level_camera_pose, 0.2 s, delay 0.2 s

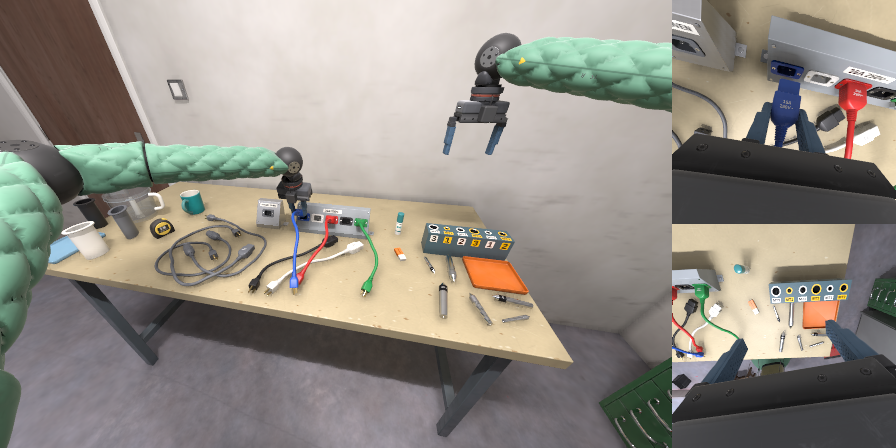R 372 170 642, 0 100 0, 100 0 -1, 110. L -139 421 731, 4 98 22, 98 0 -19, 34. Camera 542, 0 55 84, 100 0 0
R593543410500600500600500499110 L465605433504598522598500481034

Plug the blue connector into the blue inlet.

L464611434504598521598500480000
